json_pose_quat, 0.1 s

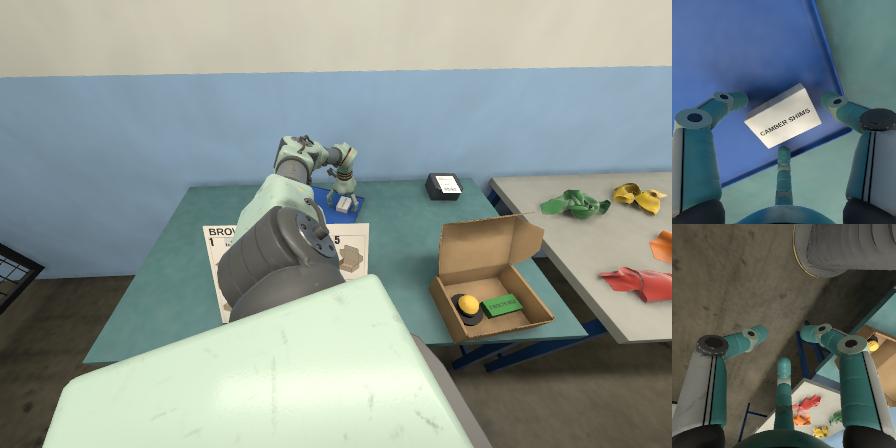R 337 -290 390, 0 0 -100, 34 94 0, 44, tips 0 -30 147, 26 15 147, -26 15 147. L 339 733 26, 5 6 -100, 64 76 8, 91, tips 0 54 147, 46 -27 147, -47 -27 146. Base. Head 69 48. Camera 53 76 688, 23 62 -74, 94 -35 0
{"right": {"position": [0.337, -0.290, 0.390], "rotation": [0.002, -0.174, -0.985, 0.001], "gripper": 0.044, "thumb": [0.000, -0.030, 0.147], "index": [0.026, 0.015, 0.147], "middle": [-0.026, 0.015, 0.147]}, "left": {"position": [0.339, 0.733, 0.026], "rotation": [0.012, 0.343, 0.939, 0.038], "gripper": 0.091, "thumb": [0.000, 0.054, 0.147], "index": [0.046, -0.027, 0.147], "middle": [-0.047, -0.027, 0.146]}, "base": [0.000, 0.000, 0.000], "head": [1.209, 0.838]}

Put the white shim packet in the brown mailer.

{"right": {"rotation": [0.001, -0.174, -0.985, 0.000], "gripper": 0.045, "thumb": [0.000, -0.031, 0.147]}, "left": {"position": [0.339, 0.733, 0.022], "rotation": [0.012, 0.343, 0.939, 0.039], "gripper": 0.092}}
